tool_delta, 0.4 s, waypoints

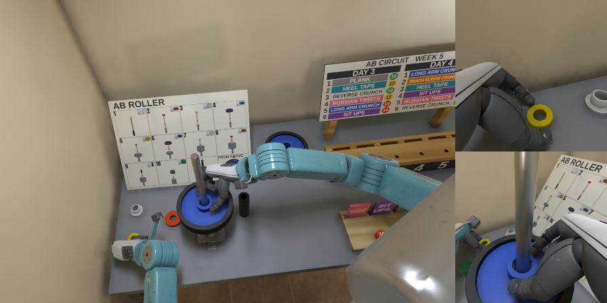R -94 713 415, -44 81 -40, -67 0 74, 28, tips 18 16 124, 15 75 125, 6 45 63. L -323 861 372, -12 81 58, 98 0 21, 29, tips 15 -16 124, 15 -77 125, 6 -43 74. Base. Camera 1683, -4 78 63, 100 5 0

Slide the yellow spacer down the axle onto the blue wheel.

R460502439500500500506t498496500i500506500m500499510 L500500508500500500491t500494500i500507500m500500499 B500500500
